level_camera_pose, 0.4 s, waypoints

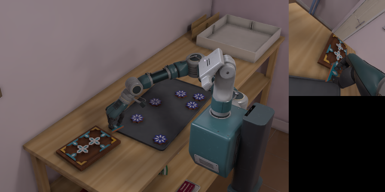R -142 1189 1439, -10 99 11, -79 -1 -61, 8, tips 15 30 124, 16 61 125, 7 45 63, -10 43 56, -22 42 51. Base. Camera 2091, 0 58 82, 100 0 0
R464797610490599511421499439008t500500500i500500500m500500500r500500500l500500500 B500500500

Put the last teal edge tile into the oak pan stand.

R444798579488599508431498428000t501511497i501489496m500499501l500500501
